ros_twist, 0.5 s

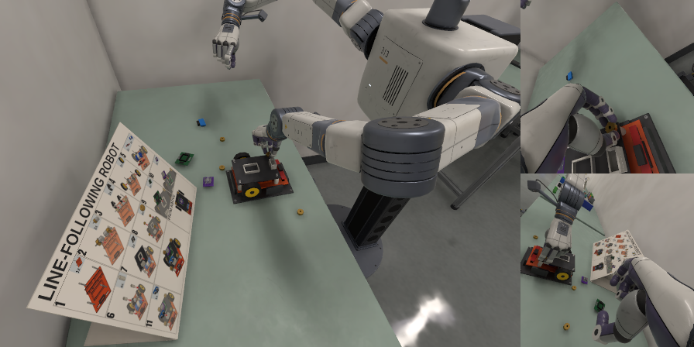R 516 -284 256, 13 32 -94, 35 87 34, 27, tips 17 18 106, 16 76 107, 6 44 74, -10 40 66, -22 39 59. L 437 -43 86, 1 0 -100, -16 99 0, 11, tips 15 -31 124, 24 -56 125, 6 -58 125, -10 -42 57, -22 -41 51. Base. Camera 646 549 657, -20 -65 -73, -97 25 4

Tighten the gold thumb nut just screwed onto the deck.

right_twist: {linear: {x: 0.000, y: 0.000, z: 0.000}, angular: {x: 0.00, y: 0.00, z: 0.00}}
right_gripper: {position: 0.027}
right_thumb: {thumb_x: 0.000, thumb_y: 0.000, thumb_z: 0.000}
right_index: {index_x: 0.000, index_y: 0.000, index_z: 0.000}
right_middle: {middle_x: 0.000, middle_y: 0.000, middle_z: 0.000}
right_ring: {ring_x: 0.000, ring_y: 0.000, ring_z: 0.000}
right_little: {little_x: 0.000, little_y: 0.000, little_z: 0.000}
left_twist: {linear: {x: -0.001, y: 0.000, z: -0.001}, angular: {x: 0.00, y: 0.00, z: -1.36}}
left_gripper: {position: 0.000}
left_thumb: {thumb_x: 0.000, thumb_y: 0.000, thumb_z: 0.000}
left_index: {index_x: 0.000, index_y: 0.000, index_z: 0.000}
left_middle: {middle_x: 0.000, middle_y: 0.000, middle_z: 0.000}
left_ring: {ring_x: 0.000, ring_y: 0.000, ring_z: 0.000}
left_little: {little_x: 0.000, little_y: 0.000, little_z: 0.000}
cmd_vel: {linear: {x: 0.000, y: 0.000}, angular: {z: 0.000}}
